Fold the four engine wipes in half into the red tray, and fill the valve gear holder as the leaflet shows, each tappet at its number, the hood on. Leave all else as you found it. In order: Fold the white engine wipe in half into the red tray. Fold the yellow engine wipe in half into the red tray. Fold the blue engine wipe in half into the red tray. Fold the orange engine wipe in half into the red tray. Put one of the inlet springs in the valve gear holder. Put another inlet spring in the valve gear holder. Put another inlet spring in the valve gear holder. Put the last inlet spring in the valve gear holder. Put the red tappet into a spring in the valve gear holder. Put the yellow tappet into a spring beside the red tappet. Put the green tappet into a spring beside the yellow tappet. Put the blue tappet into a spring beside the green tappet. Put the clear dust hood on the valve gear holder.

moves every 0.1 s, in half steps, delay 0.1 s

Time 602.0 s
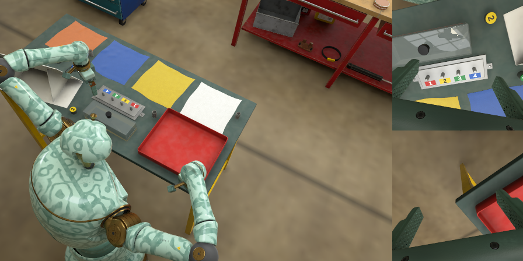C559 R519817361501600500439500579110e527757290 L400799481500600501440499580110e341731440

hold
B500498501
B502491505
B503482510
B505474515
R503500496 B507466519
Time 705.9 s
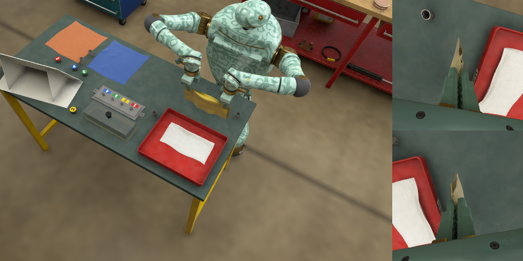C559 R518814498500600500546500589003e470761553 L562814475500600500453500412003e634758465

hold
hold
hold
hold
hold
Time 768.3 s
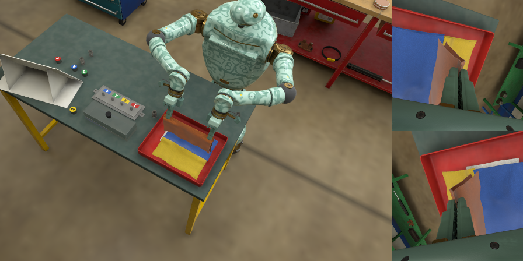C559 R492814451480589460541545579003e473774540 L539813427479589460458455421003e623771465

R463504443485500510500 L472506438484498508500
R463506443485500510500 L472506438483500506500
R463506443486502507500 L473506437483500506500
R463508443486502507500 L474508439483498506500e466516508
R467514447488500508500 L476512443487498506500e461516511
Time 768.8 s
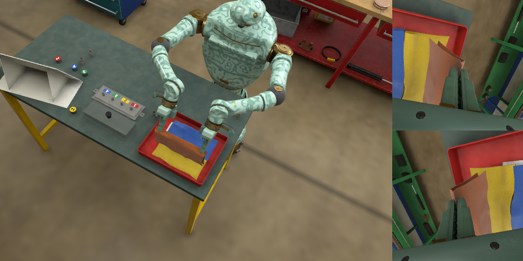C559 R484816435475582449538557573003e480780533 L530816411473582449462443427003e613777466

R467518452490500507500 L478516446491500504500
R472518461494502505500 L483518453492500502500
R477518467496502504500 L488518461492498502500
R481512476496502504500 L492512470492498502500
R484510486 L497508479
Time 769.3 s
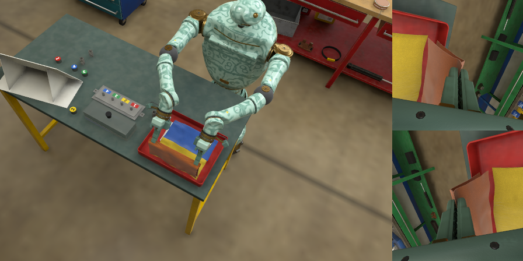C559 R478821423472578444536563569003e490785526 L524821399470578444464437431003e601782470

R488504495496502502500 L501504488
hold
hold
hold
hold
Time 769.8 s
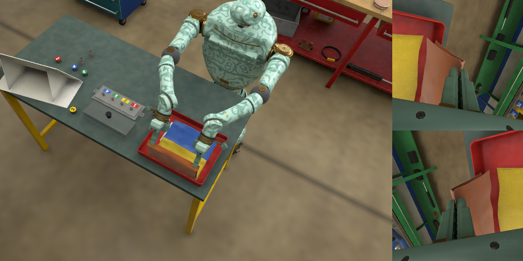C559 R477822421471577443536564568003e493786525 L523822397470577444464436432003e598784472

R496502504 L506502499
R496506506 L508506503
R498510510 L509510505
R500514513 L511516508
R501520520 L513520513
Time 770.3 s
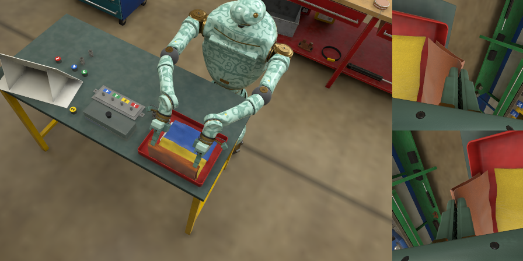C559 R477824422471577443535564568003e491787526 L524824398470577443464436432003e600785471

R504522522503500501500 L515520517
R505520524 L518520518501498497500
R506516526503502501500 L519518520503498496500
R508516530504502498500 L518518522504498498500
R508516530e476498514 L519516524504498498500
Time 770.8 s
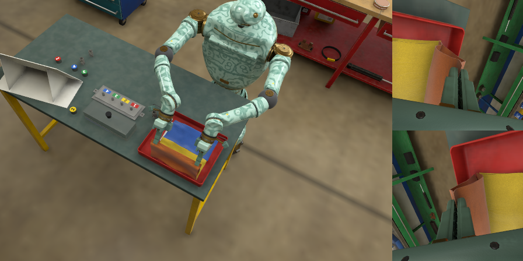C559 R480830427471578444535563569003e484789529 L526830403471578444464437431003e607786467

R508516530504502500500 L519516524503500496500
R508514530504502500500 L519514524503500496500e523494493
R507516528 L518516522e521494494
R507518528504500498500 L517518521503498496500
R506520526 L517520521
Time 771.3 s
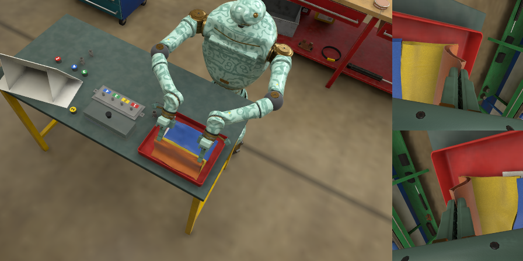C559 R484835434473579446536561570003e479790533 L530835410471579446463439430003e613786465

R505522524504502500500 L516522519504498498500
R504524522504502500500 L515524517504498498500
R506524521504502498500 L517524516503500496500
R504524522504502500500 L516524519503500496500
R505524524504502500500 L516524519
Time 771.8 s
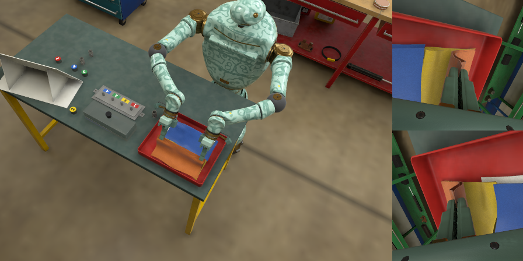C559 R486841440474581448538558572003e476792536 L533841415473582449462442428003e617788464

R505522524 L516524519503498496500
R505520524504500498500 L516520519
R505516524 L515516517
R506512521 L514512515
R502508517501502502500 L513508513
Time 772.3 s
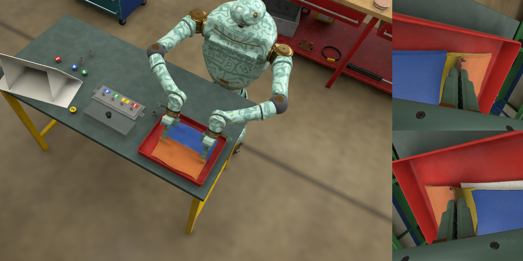C559 R489847445475583450538556574003e473795538 L536847421473583450462444427003e620790464

R500504513 L511504508
L508502503
hold
hold
R496498504501502502513 L504496500499498498513
R496496504 L504494500
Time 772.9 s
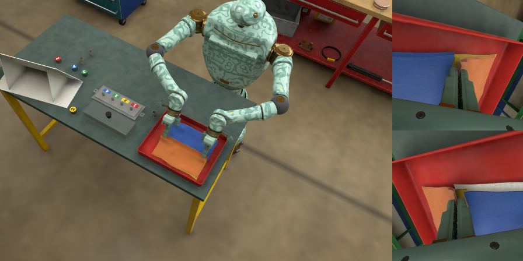C559 R490848447475583450538556574003e472795539 L536848423473583451462444427003e622790463

R495494503 L504494498
R501492502 L501492502500500500515
R505488506 L504488507
R505484511500500500506 L505484511500500500519
R508478516 L508478516
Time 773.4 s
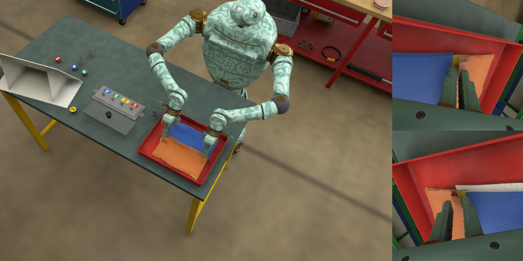C559 R490846448474583451538556574016e472794540 L537846423474583450462444427018e622789463

R509474518 L510476520
R511476517 L509476518
R510478515500500500504 L507478514500500500504
R510474515 L505474515
R512468521 L508466521
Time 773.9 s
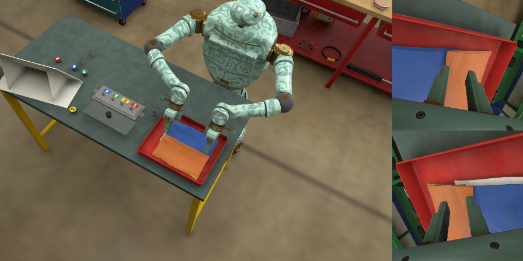C559 R492840452474583450538556574026e470791542 L540840427474583450462444427026e626786463

R515462526e491470509 L512460523e513468500
R515458526500500500505 L512460525502500499505
R509468522499504498500 L514468524503496501500
R504478518498508496500 L514478524502492504500
R499486516499516494500 L516486523503484505500
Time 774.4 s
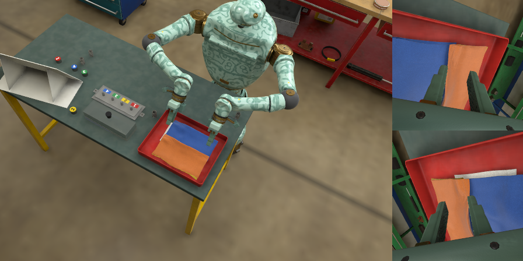C559 R495831458474583450539556573031e467784544 L543831433475583450463444426031e629778463

R494490514496524493500 L517490521504476507500
R494492514496528491500 L517492521504472509500
R495492516496530491500 L520492522506470508500
R495492516496532491500 L519492520506468508500
R494494514496532491503 L517492521504468509503
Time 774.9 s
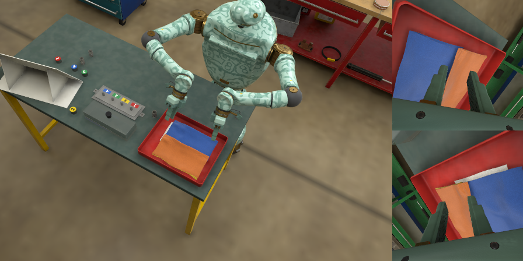C559 R494829462469583454558555560031e467781545 L547829439479583448484445418031e631774464

R494494514496530491500 L516494519504470509500
R495494513496530491500 L516494519504470509500
R495494513495530489500 L515494517504470509500
R495494513495530489500 L514492515504470509500
R495494513496530491500 L513494518506468508500
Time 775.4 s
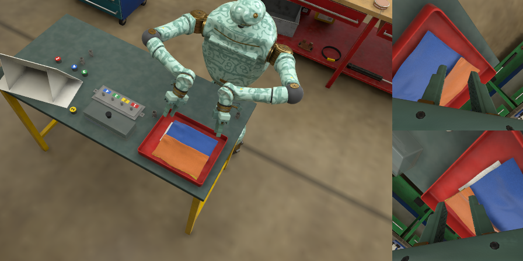C559 R492827465465584459578551537034e467778545 L552827443487584447514449415034e631770465

R495494513496530491503 L514494515506468508500
R495494513496530491500 L514494515504470509503
R496496511496530491500 L513494513504470509500
R496496511496532491500 L513496513504470509500
R496496511496532491500 L512496514505470511500
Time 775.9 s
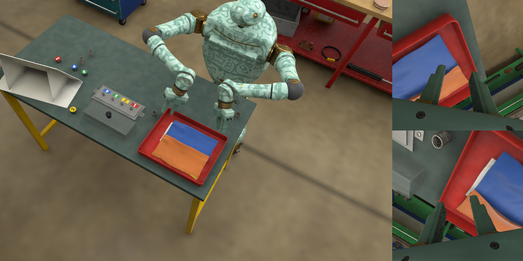C559 R491826469462586466589544511037e468774545 L556826447495586449543456421037e630765466

R497496513495530489500 L512496514505468511500
R497496513495530489500 L512496514504468509500
R495496512496530491500 L512494514504470509500
R496496511496528491500 L511496513506472508500
R499496507497518495500 L508498507504482504500
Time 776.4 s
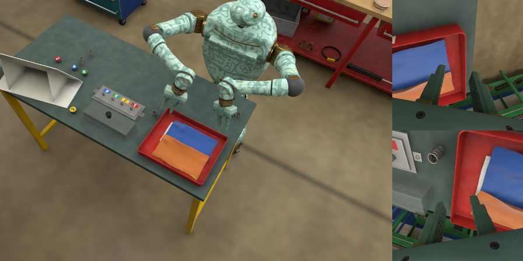C559 R489825472461588474592535482037e469771545 L559825451501588453568465435037e629760468

R499498503 L504498503501494502500
hold
hold
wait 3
R501498502 L499498503
hold
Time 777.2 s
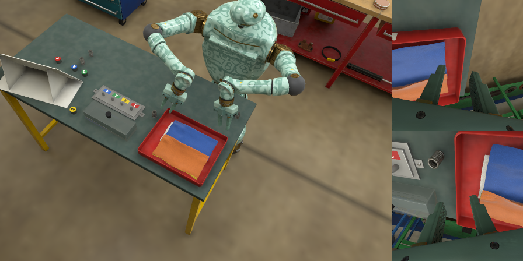C559 R489825472461589476591533474037e469770545 L560825452502589454574468440037e629759468

R501498502 L501498502
hold
hold
R500498504498512496503 L505498506502488504503
R498498510496526491500 L511498513504474507500
R496496511495532489500 L512498514504468509500
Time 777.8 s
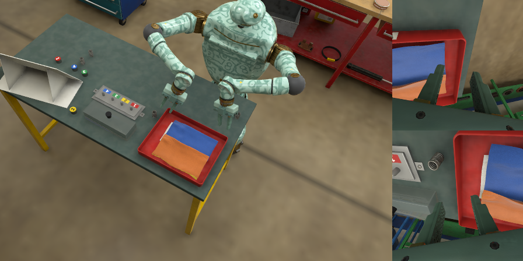C559 R489825473462589477590530468040e470769545 L561825453503590456578470445040e629759469

R496496511495532489500 L512498514505468511500
R496498511496530491500 L512496514505470511500
R496498511496530491500 L512496516504470509500
R496498511496530491500 L512498516504470509500
R496498511496530491500 L512498514504470509503
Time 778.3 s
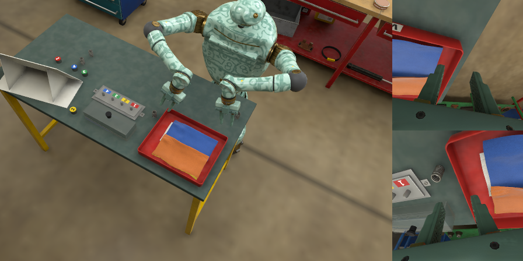C559 R488825476465592484579520442040e470767546 L564825456507592461593480469040e630755470

R496498511495532489500 L512498516507470510500
R496498511493532490503 L513498518505468511500
R496500511494530492500 L513498518504468509500
R496500511496530491500 L513498518506470508500
R494498510496530491500 L513500518504470509500
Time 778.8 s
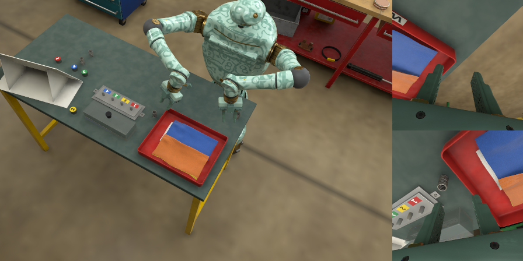C559 R487825479469594489559510420043e469764548 L567825461509595469599490497043e632751472

R495498512495530489500 L515500522504470509500
R497498513495530489500 L516498523504470509500
R495500513496528491500 L514498524505472511500
R494500510496516493500 L516500523506484508500
R494500510499500494500 L516500523504500504500
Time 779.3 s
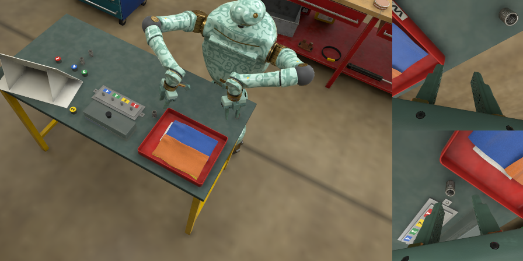C559 R485825481476597492536501407043e468763550 L572825467507597476597499524043e636748474

R494502510502484495500 L517502525503516501500
R491506509501474497500 L519506529504526500500
R488508508501468497500 L520510530504532500500
R488512508501466497500 L520512532504534500500
R487514509501468497500 L521512534504532500500
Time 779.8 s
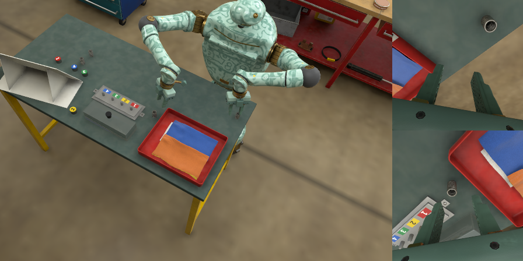C559 R483826483481598488554500416043e463766555 L576826474501598478600500504043e643750473

R487516509504468498500 L521514534502532499500
R486514507504470498500 L521516534502530499500
R486514507501472497500 L521516534504528500500
R489514505501474497500 L520514530504526500500
R489514505502476499500 L517514530502524499500
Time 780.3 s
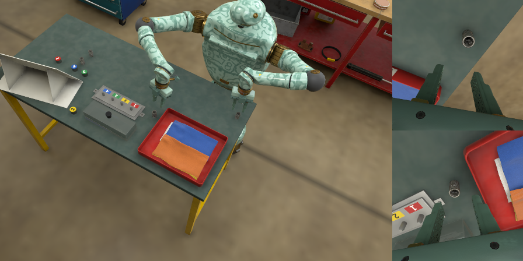C559 R479831485487598486576500435043e459773560 L582831483496598481597500475043e650755472

R489512505500480500500 L515512526502520499500
R490510507499482498500 L513510522503518501500
R494508505501484497500 L512508521503516501500
R495508503502488499500 L511508517502514499500
R495506503500490500500 L508506512502510499500
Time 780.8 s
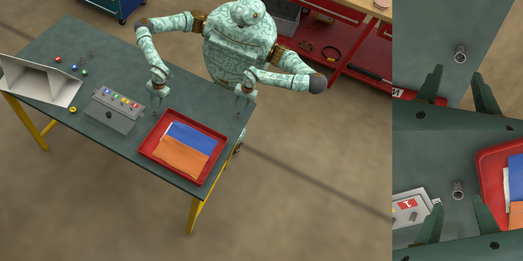C559 R476834486491598485586500450043e456777563 L586834489492598484591500458043e654759472

R497504504500492500500 L504504507502506499500
hold
L501500502500502500500
hold
hold
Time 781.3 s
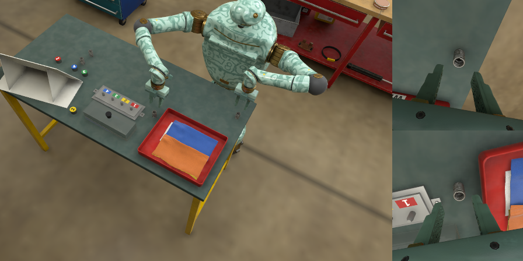C559 R476835487492598485589500454043e456778563 L587835490492599485589500454043e655760471

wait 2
R498508496 L502508499
R496520493 L503518496
R496528491 L502528495e497524490
R496532488 L500532496e495526489
R497534490 L501534497e493526490
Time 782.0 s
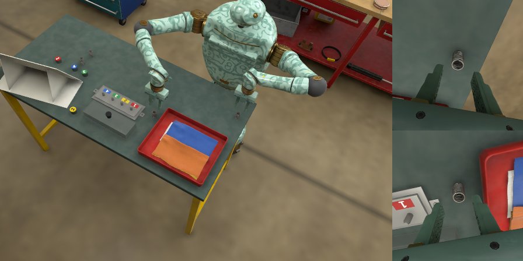C559 R475839485492599485589500454043e456780562 L587838489492599485589500454043e655763470

R496536493 L501536497e495526489
R496534493e502508499 L500536496e493526490
R497534495e502518495 L500534496497500499500e492526493
R499530498 L500530496
R497524499 L498524496
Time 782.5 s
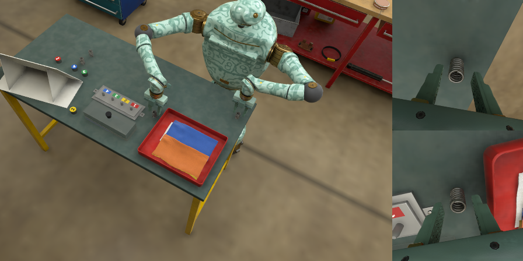C559 R474849483492598485589500454043e457786560 L587848488492599485589500454043e653770467

R500512500 L500514500
hold
hold
hold
R498500501500500500496 L500498500500500500496
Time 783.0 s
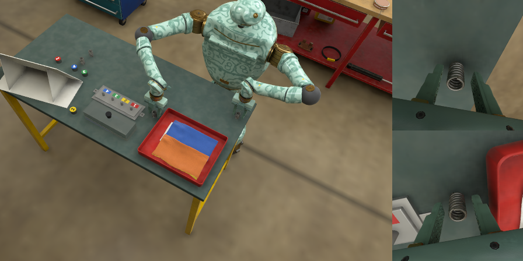C559 R474852482492598485589500454043e457788559 L586852488492598484589500454043e652773466

hold
R501498502500500500496 L500500500500500500496
R501498502500500500496
R500498500500500500496 L501498502500500500496
R500498500500500500496 L501498502
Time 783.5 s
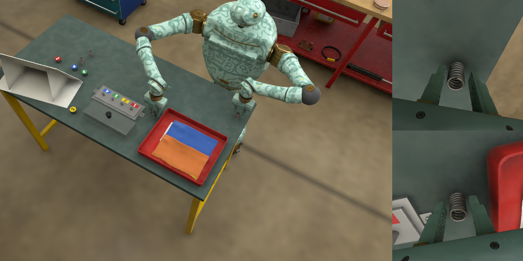C559 R474852482492598485589500454033e457788559 L586852488492598485589500454031e652773466

R501500502500500500496 L501498502500500500496
R501500502500500500496
R500498500500500500496 L500500500500500500496
R500498500500500500496 L500500500
R501498502500500500496 L500500500500500500496
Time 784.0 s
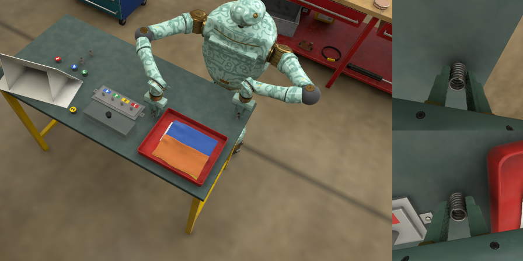C559 R474852482492599485589500454023e457788559 L586852488492599485589500454024e652772466

R501500502500500500496
L500500500500500500496
R500500500500500500496
L501500502500500500505
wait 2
R500484500 L500488500
R500466500 L498474501
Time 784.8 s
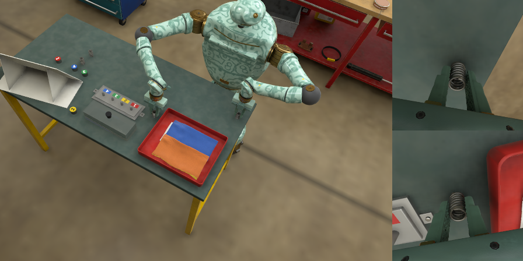C559 R474852482492599485589500454023e457788559 L586852488492598485589500454023e652773466

R500448500 L498458501
R500438500 L501450502501500502500
R503446501 L498454501
R504460500 L496462497
R506472499 L489468492
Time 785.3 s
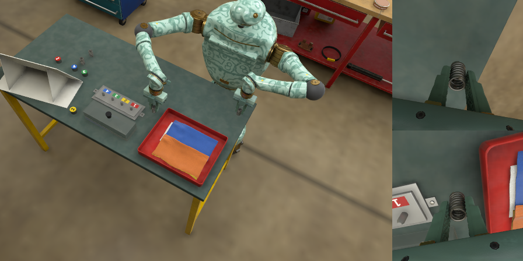C559 R474839482492598485589500454023e457781560 L586841488492599485589500454023e655766469

R510478497 L479472486
R516480496 L471476477
R522482496 L462478468
R528484493 L452480461
R532488493 L445484456
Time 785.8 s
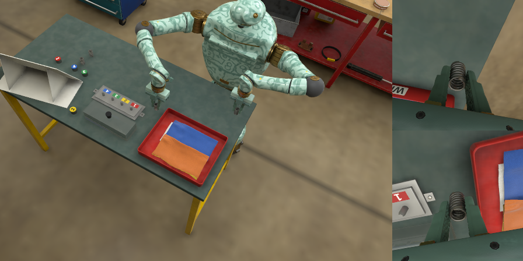C559 R477833481492599485589500454023e458778558 L580834482492599485589500454023e651762469

R536490491 L438488452
R538492490 L437490449
R530496494 L447494457
R523498497 L462496468
R513496498 L479498484
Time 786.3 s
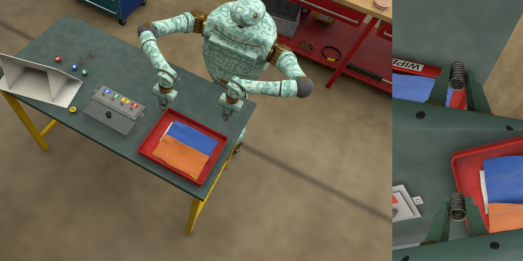C559 R486831479492599485589500454023e461775554 L564831470493599486589500454023e638762467

hold
hold
R501500502
hold
hold
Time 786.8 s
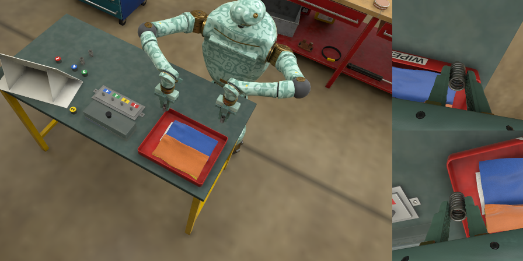C559 R488831479492599485589500454023e462775553 L561831468492599485589500454023e636762467

B500498500
B500492500
B500483500
B500474500
B501466500
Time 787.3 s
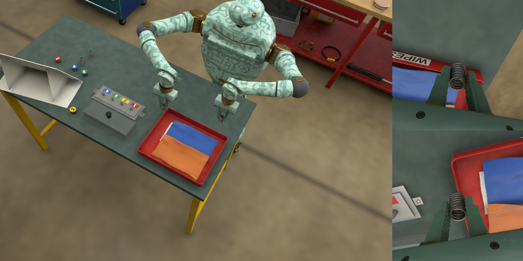C559 R485831480492599485589500454023e459775555 L558831469492599485589500454023e633762469

B501459500
B501453500
B501447500
B501443501
B500441500
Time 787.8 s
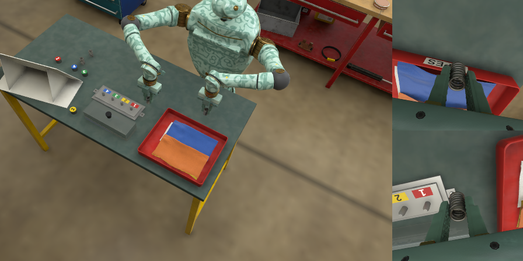C559 R463831491492599485589500454023e437775565 L536831479492599485589500454023e611762479

B500437500
B501437500
B501439500
B501441500
B501444501
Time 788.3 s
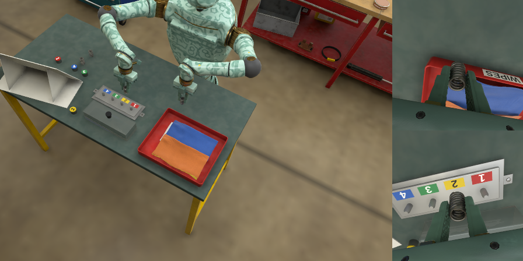C559 R433831506492599485589500454023e407775580 L506831495492599485589500454023e581762494

B501449500
B501455500
B500462500
B500468500
B500476500
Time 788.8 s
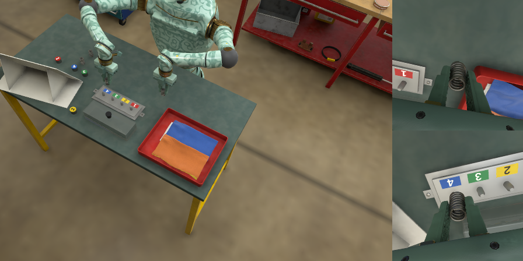C559 R409831517492599485589500454023e383775591 L482831506492599485589500454023e557762506

B501485500
hold
hold
hold
hold
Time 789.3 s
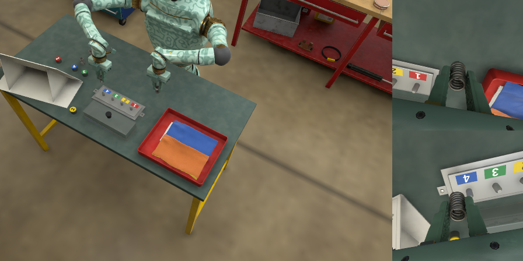C559 R403831520492599485589500454023e377775594 L476831509492599485589500454023e551762509

hold
hold
hold
R502498499 L486498498
R503498496 L470498493
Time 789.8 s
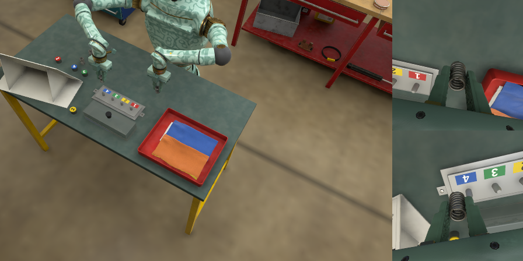C559 R403831520492599485589500454023e377775594 L476831509492599485589500454023e551762509

R504500494 L454500487
R505502493 L445502483
R505502491 L443502479
R505502491 L444502476
R504502489 L447502475
